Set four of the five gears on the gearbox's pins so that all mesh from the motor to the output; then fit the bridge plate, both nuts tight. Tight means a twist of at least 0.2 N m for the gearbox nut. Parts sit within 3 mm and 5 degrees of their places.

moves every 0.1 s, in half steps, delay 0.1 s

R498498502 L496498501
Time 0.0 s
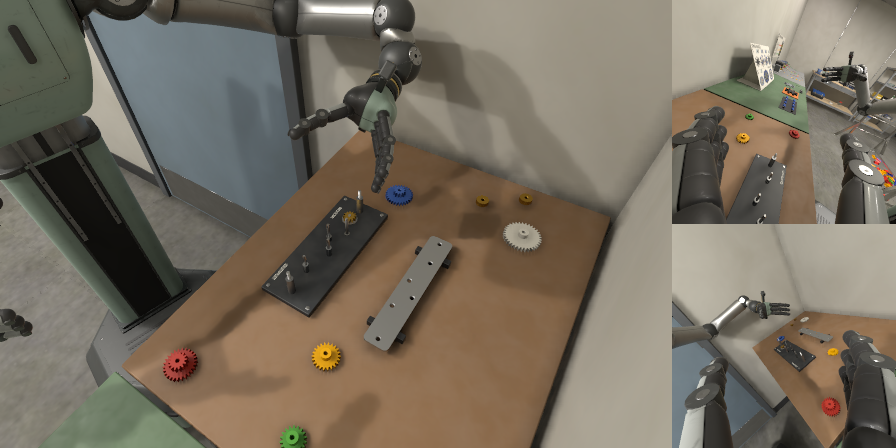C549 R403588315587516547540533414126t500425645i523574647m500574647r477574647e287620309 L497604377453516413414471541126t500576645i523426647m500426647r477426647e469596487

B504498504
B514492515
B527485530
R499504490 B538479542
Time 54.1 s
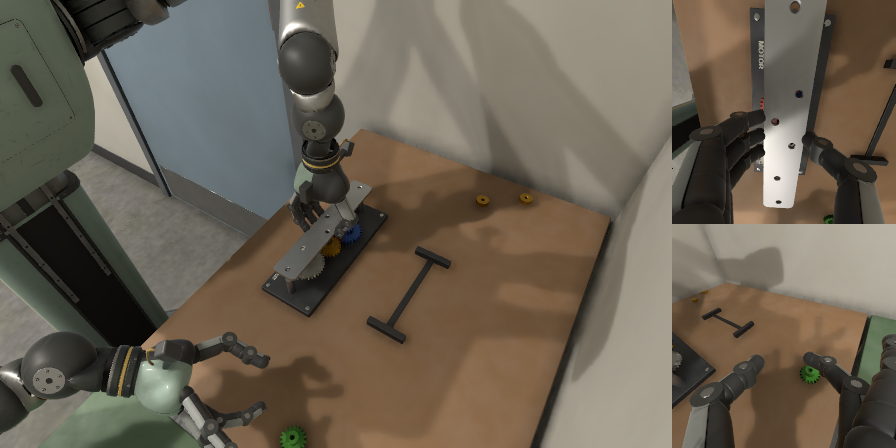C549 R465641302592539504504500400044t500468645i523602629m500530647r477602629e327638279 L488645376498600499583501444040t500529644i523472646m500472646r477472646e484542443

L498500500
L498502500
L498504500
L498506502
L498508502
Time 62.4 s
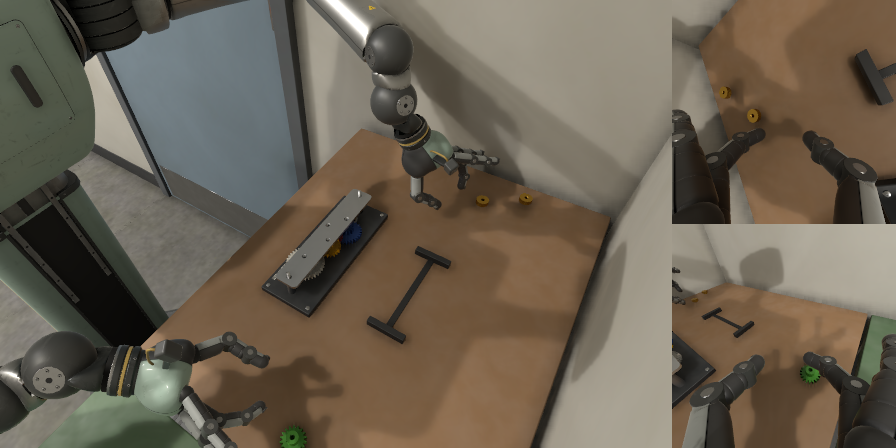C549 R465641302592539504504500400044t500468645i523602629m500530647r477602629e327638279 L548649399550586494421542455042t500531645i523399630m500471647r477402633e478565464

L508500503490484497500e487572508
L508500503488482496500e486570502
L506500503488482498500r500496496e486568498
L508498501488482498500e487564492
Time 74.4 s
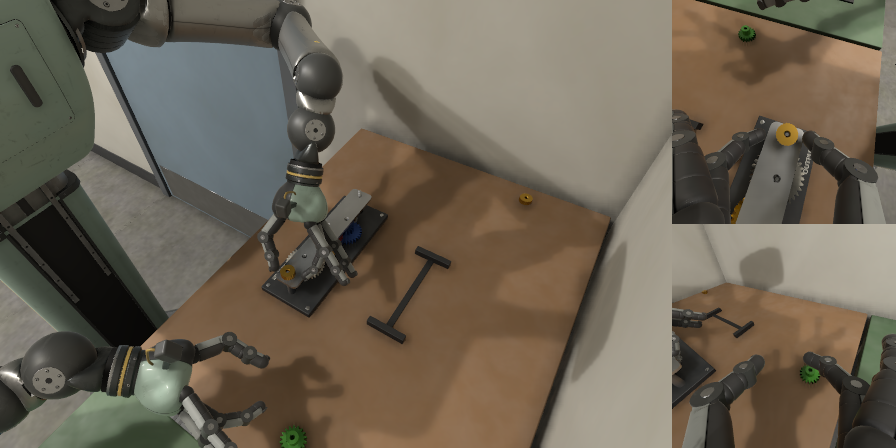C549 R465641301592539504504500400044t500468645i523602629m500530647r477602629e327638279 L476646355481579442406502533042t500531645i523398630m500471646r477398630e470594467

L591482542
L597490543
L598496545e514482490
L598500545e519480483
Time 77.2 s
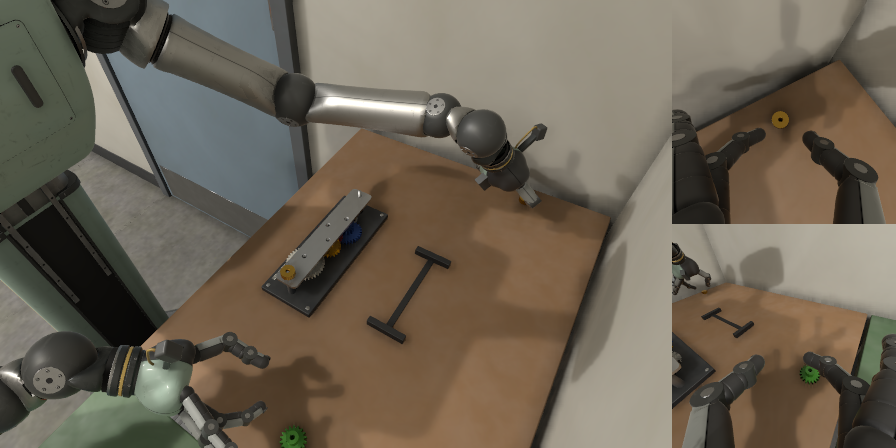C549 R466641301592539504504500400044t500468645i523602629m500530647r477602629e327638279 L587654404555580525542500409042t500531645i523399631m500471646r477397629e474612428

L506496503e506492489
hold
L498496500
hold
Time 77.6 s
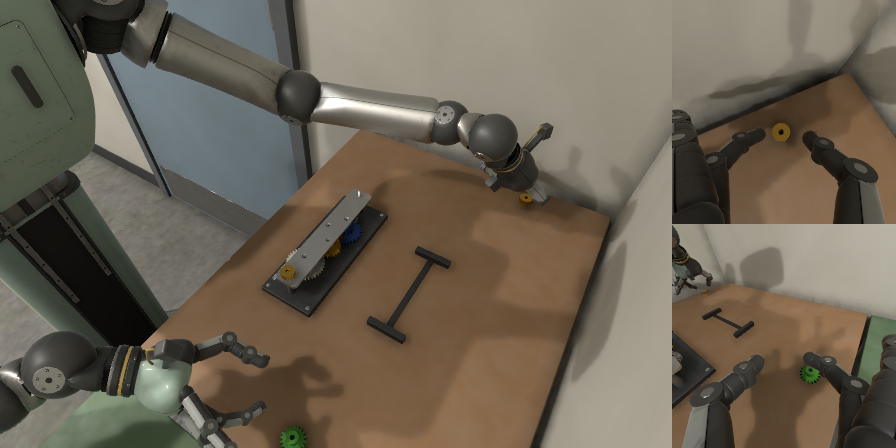C549 R465641302592539504504500400044t500468645i523602629m500530647r477602629e327638279 L590655406554579528546500411042t500531645i523399631m500471646r477397629e476610426

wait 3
L496496499
hold
hold
L501514506t500499500m500501500
L504530513t500498500i500499499m500504499r500501501e498502486
L502532510t500499500m500501500r500501500e496506483
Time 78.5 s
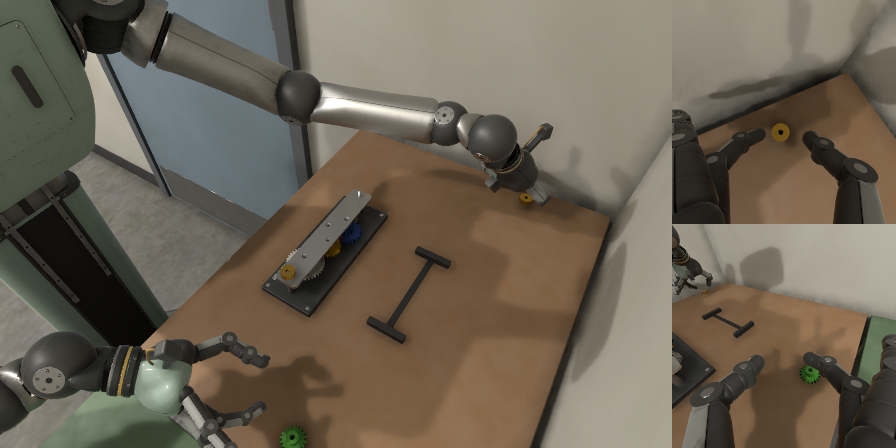C549 R465641302592539504504500400044t500468645i523602629m500530647r477602629e327638279 L590656406555579529546500411042t500531645i523399631m500471646r477397629e476610426

L499524504t500497500m500505499r500501501
L498512502t500500501i500498498m500499501r500499499
L496500499r500499499
Lt500501500i500497497
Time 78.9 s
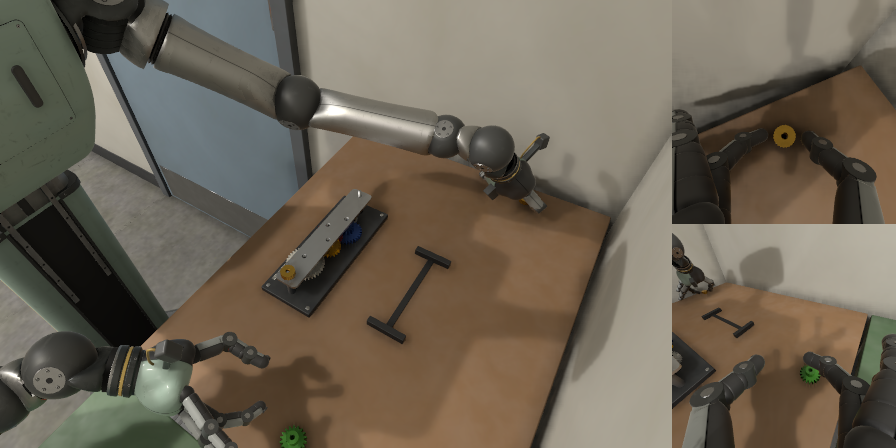C549 R465641302592539504504500400044t500468645i523602629m500530647r477602629e327638279 L591662408555579529546500411037t500529645i523400631m500474646r477398629e475611424

hold
Lt500498500i500498498m500502500
Lt500494500m500506500
Lt500491500m500509500
Lt500489500m500511500
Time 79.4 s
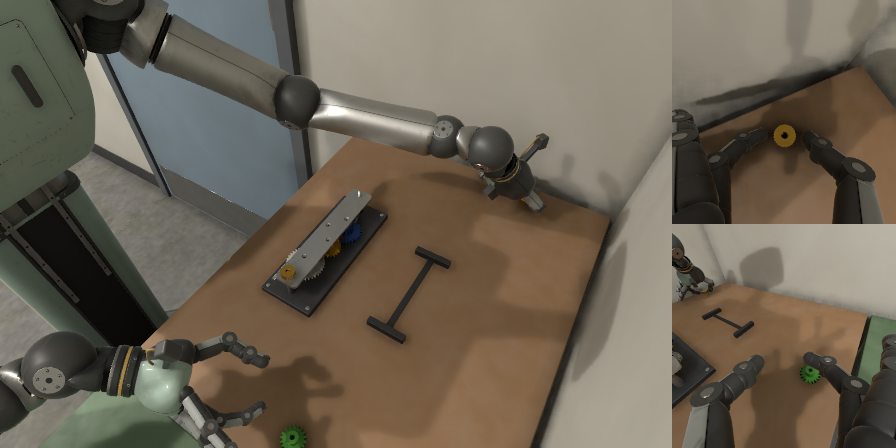C549 R465641302592539504504500400044t500468645i523602629m500530647r477602629e327638279 L591662408555579529546500411036t500528645i523400632m500474647r477398629e475611424

Lt500496499i500498498m500507498r500501501
Lt500499500i500497497m500501500r500499500
Lt500496498i500498498m500508497r500501501
Lt500489497i500500499m500516495r500505504
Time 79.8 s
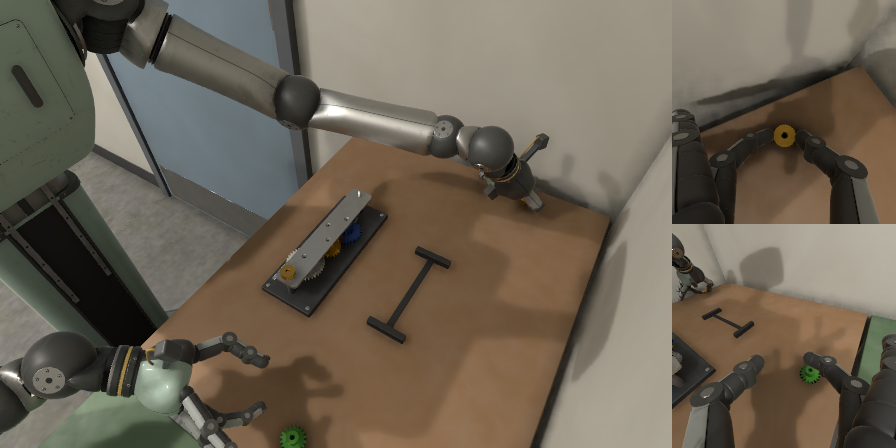C549 R465641302592539504504500400044t500468645i523602629m500530647r477602629e327638279 L591662408555579529546500411023t500522645i523401632m500481647r477398629e475611424

Lt500484494i500503503m500523490r500506505
Li500505504r500506505
L496494499t500485494i500505504r500506505
L486480500i500505504m500522491r500506505
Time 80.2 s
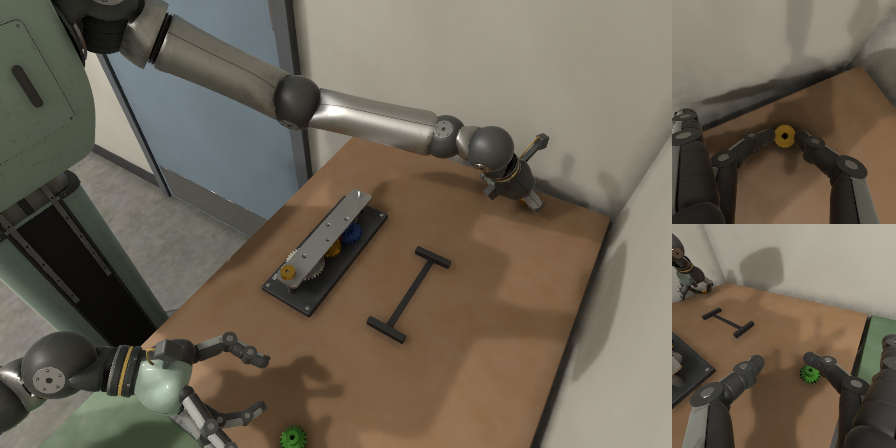C549 R465641302592539504504500400044t500468645i523602629m500530647r477602629e327638279 L591662408555579529546500411020t500520644i523405635m500483646r477403633e475611424

L472462498i500505503r500507505e484522510
L446452496500502500500r500507504
L418452496500504500500i500502502r500506504
L401456497500506500500i500505503r500507504
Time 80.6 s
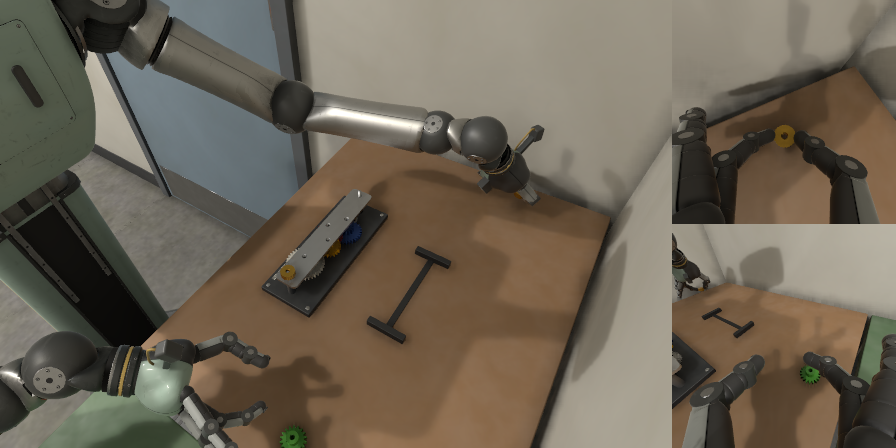C549 R466641302592539504504500400044t500468645i523602629m500530647r477602629e327638279 L585655407555579528546500411020t500520644i523411640m500483646r477410639e471617428

L393460496500508500500i500506503r500507504
L392468494500510500500t500486495i500504502r500505502
L392472494500510502500i500503502r500503502
L390476494502510502500i500504502r500503501
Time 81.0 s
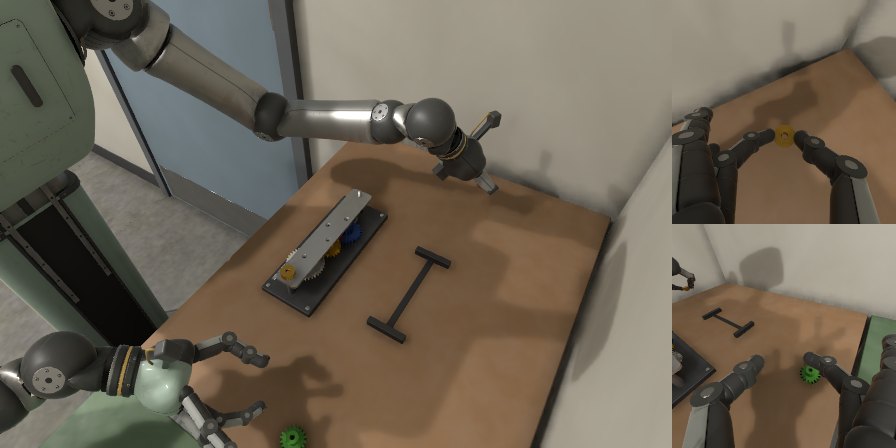C549 R465641302592539504504500400044t500468645i523602629m500530647r477602629e327638279 L563647406557578524540499408020t500520644i523416643m500483646r477418643e457629438

L390478494502510500500i500504502r500504502
L390480494500510500500i500501500r500502501e438532523
L390482494500510502500i500501500r500502501
L388486493500510502500i500502500
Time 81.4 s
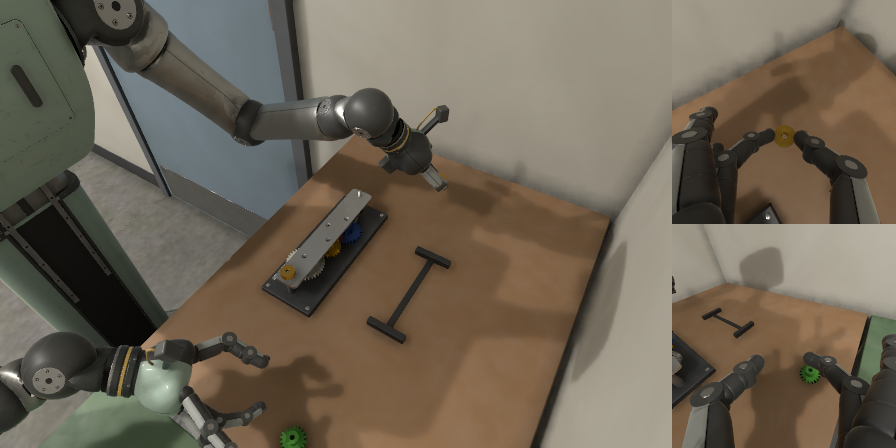C549 R465641302592539504504500400044t500468645i523602629m500530647r477602629e327638279 L540642404559578520532499405020t500520644i523420644m500483646r477421645e443637444

L392488494500510500500
L396492495502508500500
L406496494502506502500
L426504495500504502500
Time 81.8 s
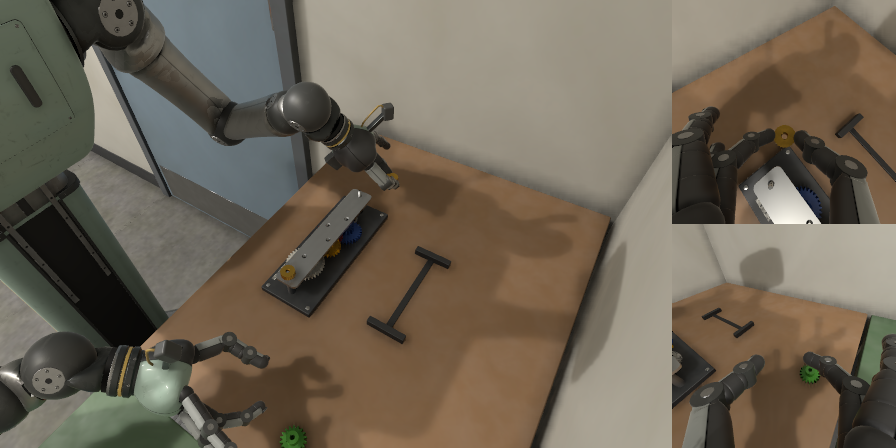C549 R465641301592539504504500400044t500468645i523602629m500530647r477602629e327638279 L516639402560578515525500403020t500520644i523422644m500483646r477422645e430640452

L446510496
L470508498500502500500
L486504500
hold
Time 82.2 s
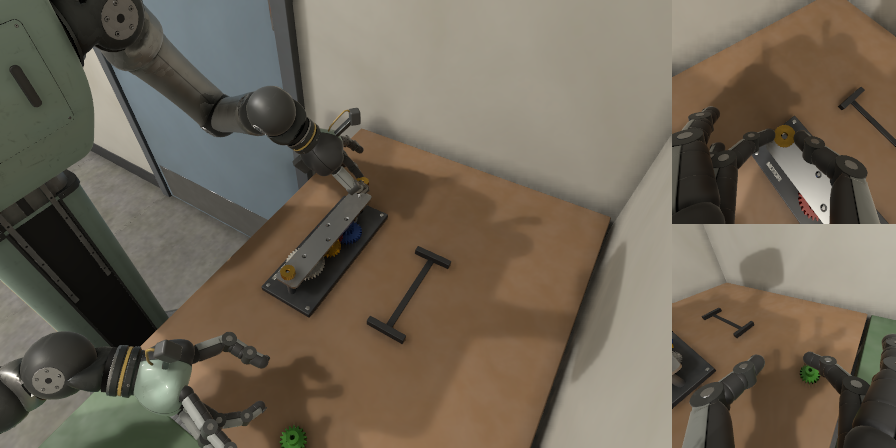C549 R465641302592539504504500400044t500468645i523602629m500530647r477602629e327638279 L505641401561578514523500403020t500520644i523422644m500483646r477422645e425639458

hold
hold
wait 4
L498506502502500500500
L496514501504500501500
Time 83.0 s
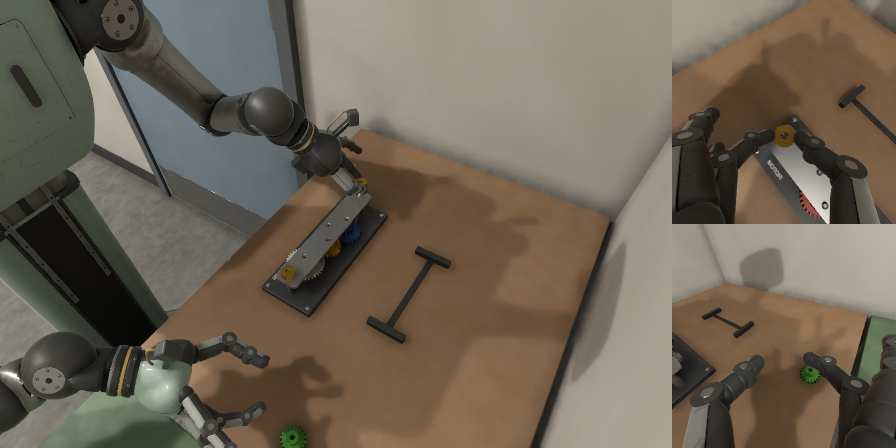C549 R465641301592539504504500400044t500468645i523602629m500530647r477602629e327638279 L504641401560579514522500403020t500520644i523422644m500483646r477422645e424639458

L496514501504500501500
L496510499
L496510499
L498512502
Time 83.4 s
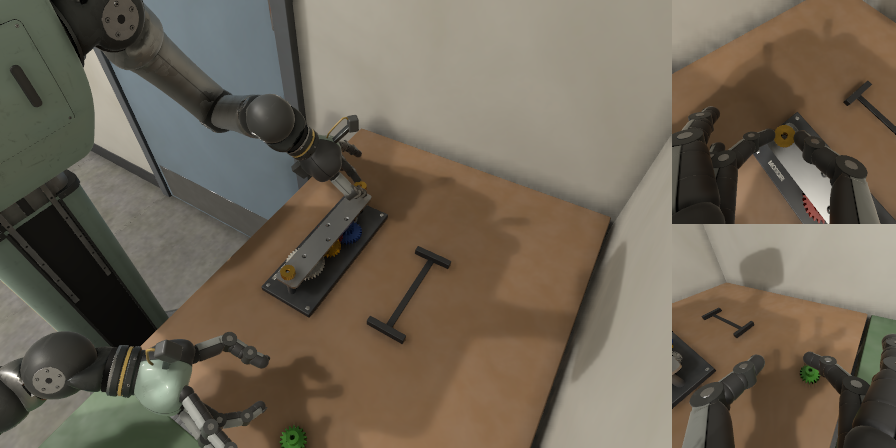C549 R465641302592539504504500400044t500468645i523602629m500530647r477602629e327638279 L504644401560579515522502403020t500520644i523422644m500483646r477422645e425638460

L498510502
L498508500
hold
hold
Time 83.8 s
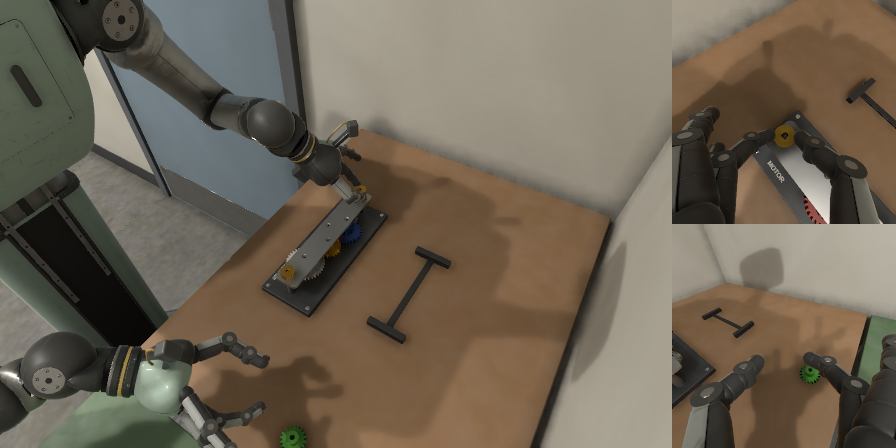C549 R465641301592539504504500400044t500468645i523602629m500530647r477602629e327638279 L504647401560578515522502403020t500520644i523422644m500483646r477422645e424637462

R501478518488494502500t500502500m500498500 Lt500489496m500517493
R503460535469486505500t500503499i500500501m500496499 Lt500496499m500506498
R504466541440472509500t500507498i500497502m500489497r500496503 Lt500501500m500499500
R503482537423464513500t500501500i500500501m500498500r500500499 Le495504495
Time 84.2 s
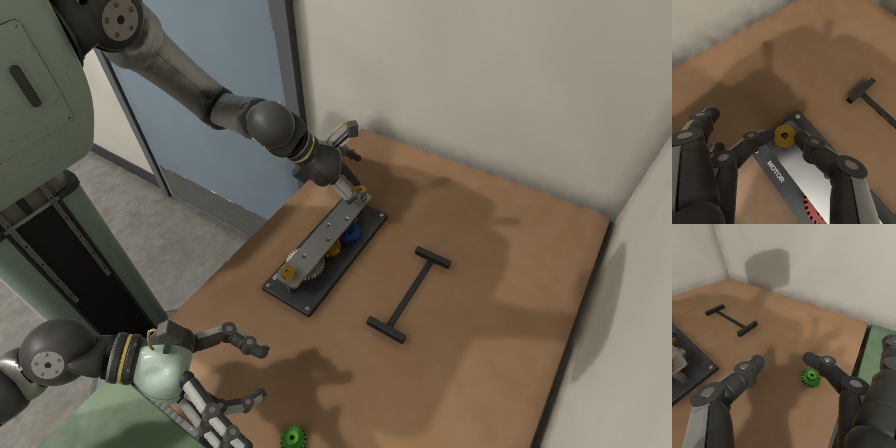C549 R466636305591541504509489401042t500469645i523602629m500529647r477602629e331638278 L504647401560578515522502403020t500520644i523422644m500482646r477422645e424637462

R501492522446474508500i500501500m500502501r500501499 Lt500501500e481518477
R499498508479490503500 Lt500501500m500500499e468530455
L498498500500500498500t500503500i500498499m500497500r500498499e464534442
Lt500508500i500491496m500492500r500491495e469532439
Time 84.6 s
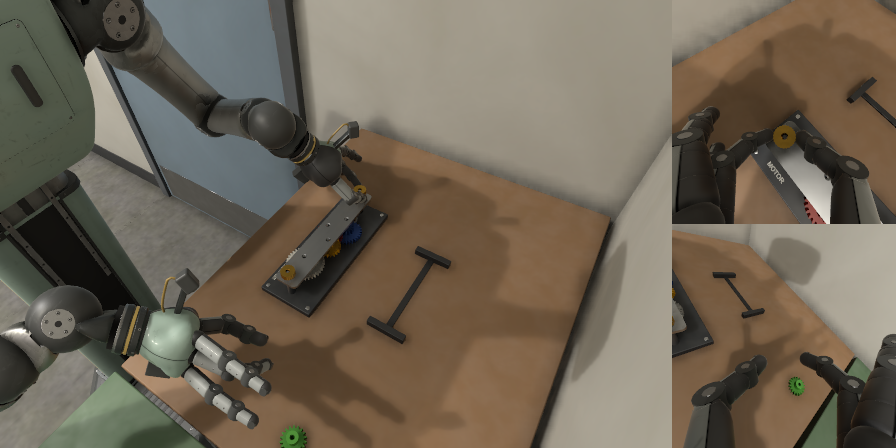C549 R466635310588548503528455415038t500471645i523603629m500527647r477603629e339634272 L504647401560579515522502403024t500522645i523422644m500481647r477422645e420641457

Ri500501499 Lt500509500i500487493m500490500r500486492e473528435
Lt500506500i500483490m500493500r500484491e476526430
Li500485490m500497500r500485490e478520428
L498496500i500488492r500489491e481518424
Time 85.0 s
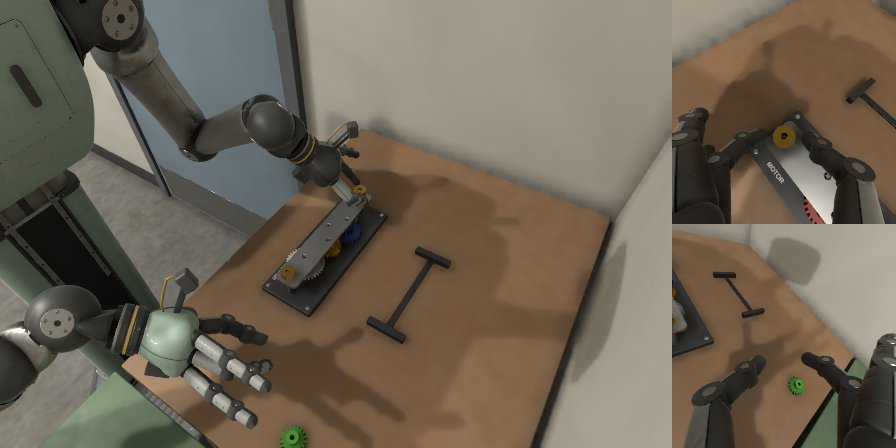C549 R466635310588548503528455415039t500471645i523601630m500528647r477603629e339634272 L504647401560578515522502403040t500529645i523410639m500472646r477410639e414647443

Lr500492494e485514421
Li500497497e490510420
Li500498498e492504418
Li500497497r500499499e494498416
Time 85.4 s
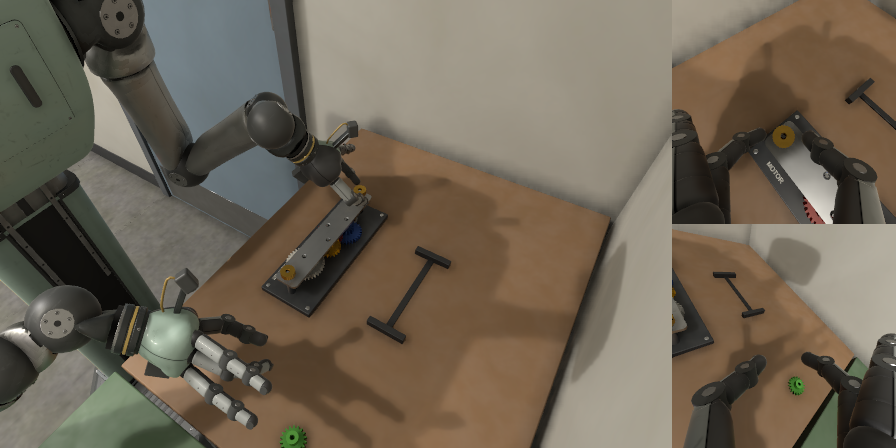C549 R466635310588548503528455415039t500471645i523601630m500528647r477603629e340634272 L504647401560578515522502403041t500530645i523400631m500472646r477399630e410650426

R499498508483490504500 L504490501498502498500i500497498e501496427
R501496520446468508500 L514474498495506493500i500496496e509496453
R503494531417450514500 L521468497488512488500i500497497
R503496533409442515500 L520476499481522481500i500499499
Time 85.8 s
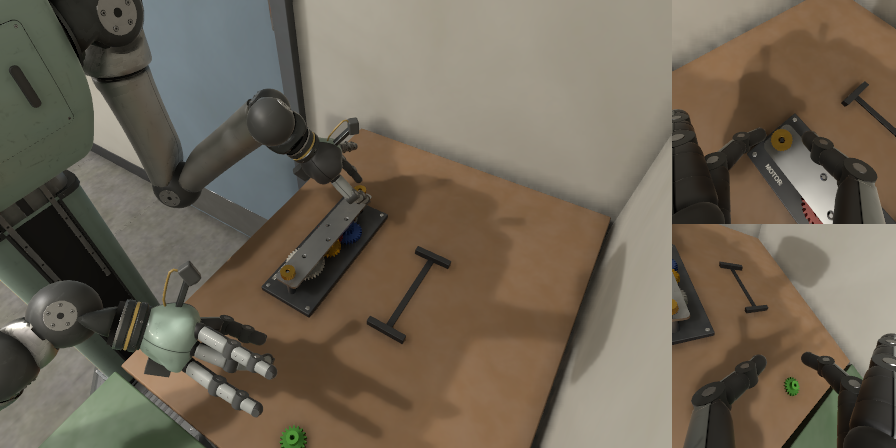C549 R466634312586551504538441428040t500471645i523601630m500528647r477603629e344632269 L505644401562577513520500402041t500530645i523399630m500472646r477398629e409650411

R503496531409436515500e607442471 L518482503475528476500
R502498531413434517500 L518484505472530474500e468498483
R502498525417434516500 L516486502472528474500e496496471
R503500523421432517500e601422489 L514490502471528477500e506502517
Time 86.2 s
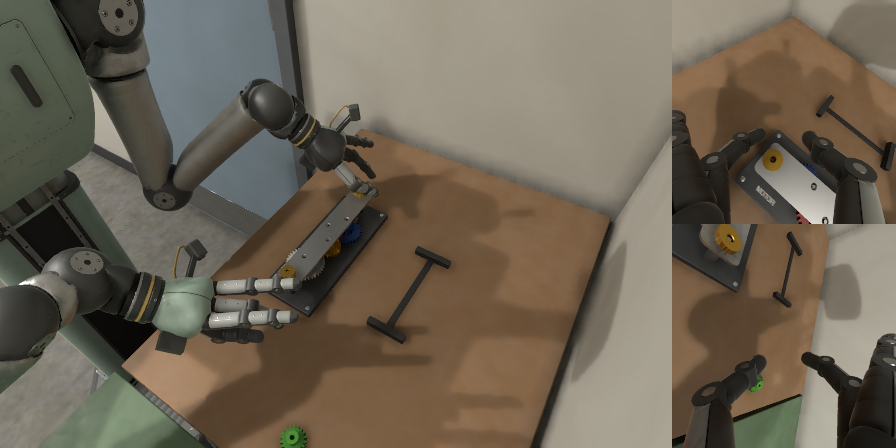C549 R467634318578562504562422502040t500471645i523601631m500528647r477603629e365621263 L510640400574566488500481402041t500530645i523398629m500472646r477398629e404650408

R502502525427434517500e593388473 L514494502470528481500e492508570
R502498527427428515500e586354466 L516492502468528483500e484506593
R502498525425422517500e578338475 L518492503466528483500e488502597
R502498525427418517500e570334494 L524490502464530483500e496496594
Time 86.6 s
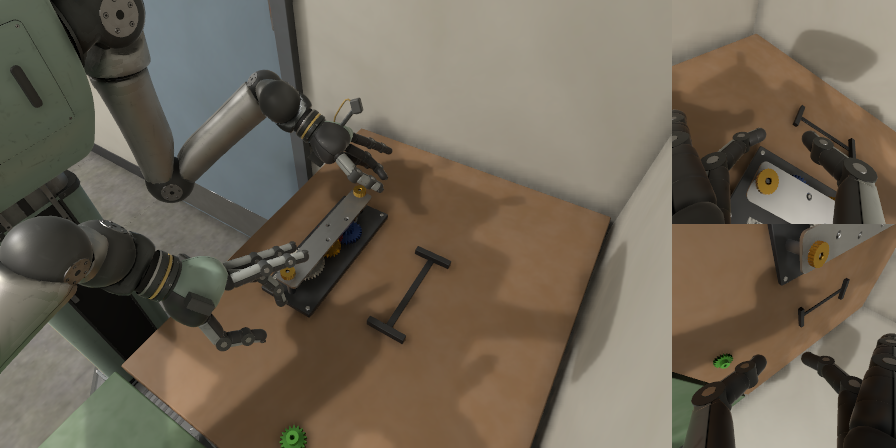C549 R468635323569572503548451573040t500471645i523601631m500528647r477603629e385598258 L514638399577549459476462411041t500530645i523398629m500472646r477398629e403650419

R503500523433418516500e557342512 L522488501476528486500e508490596
R501500520435414517500e547376525 L505486505509522491500e522480610
R499500520439412517500e538426532 L489488504539518494500e532468622
R499500522441410517500 L481492503551520495500e547450634
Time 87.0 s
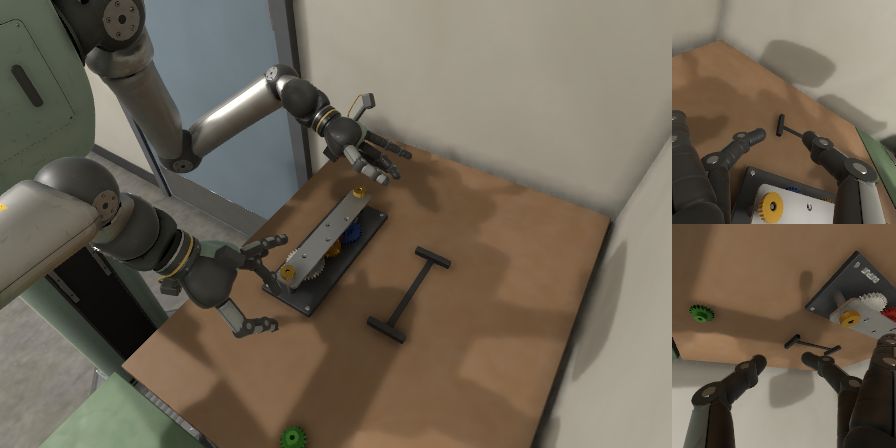C549 R469635328558582502493502600040t500471645i523601631m500528647r477603629e398565260 L518636400570536439455456422041t500530645i523398629m500472646r477398629e405648441

R501500522443406518500 L481496503553522498500e561426647
R503502523447404516500 L483500504551524499500e577410635
R503502523451402517500 L486502502551528499500e590396615
R501502522455402518500 L486500500548530501500e597394585
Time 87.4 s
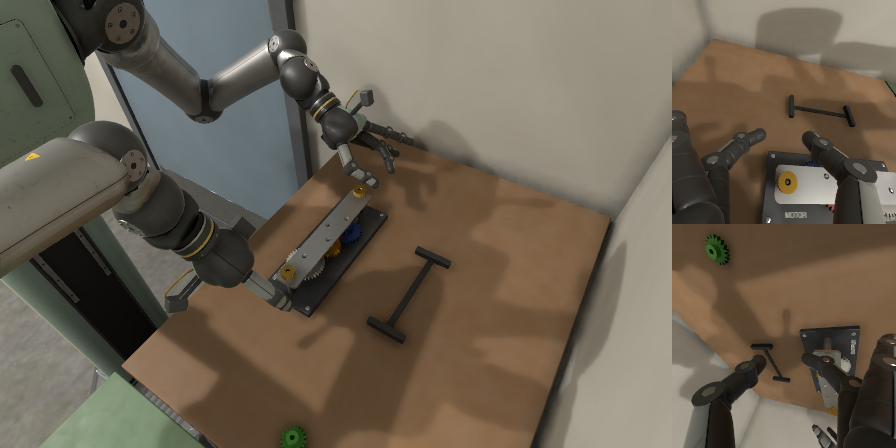C549 R469636333545589502430534563040t500471645i523601631m500528647r477603629e405556268 L515635400562557446442487420041t500530645i523398629m500472646r477398629e416634471

R501502520459404516500 L486500500546530503500e598424535
R501504522463402515500 L488502500544532504500e596442506
R501504522465398517500 L492502501542536504500e595414516
R502502525469396518500 L490500501542538506500e591382528
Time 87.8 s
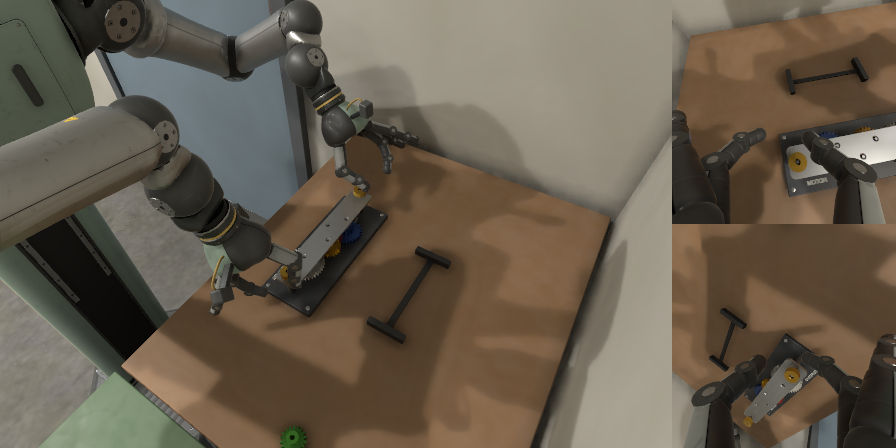C549 R470637338532595502406532487040t500471645i523601631m500528647r477603629e410549277 L512637400549575457425512435041t500530645i523398629m500472646r477398629e437616481

R500504524473400516500 L488500502539538508500e586370517
R499504520482418511500 L488498500531530509500e570384504
R500502514486436510500 L492498501523524507500e551410497
R499502510489446508500 L492500499517522507500e536448487
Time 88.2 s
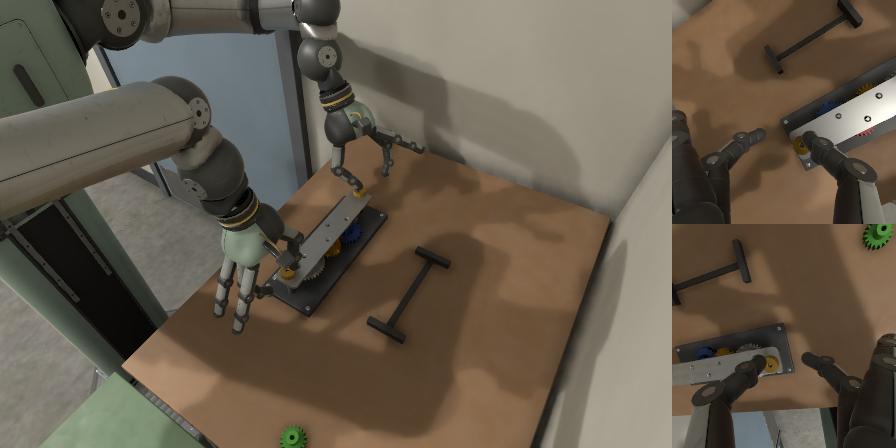C549 R470639343519598501438513423040t500471645i523601631m500528647r477603629e414543287 L510638401535588469410523463041t500530645i523398629m500472646r477398629e455590485

R498502514491448507500 L492500499517520507500e533462483
R500504514495454507500 L492500499515518506500e531464480
R501502510495462507500 L494500499511516506500e525466483
R499502510495464505500e509508520 L494500497511516506500e522472485
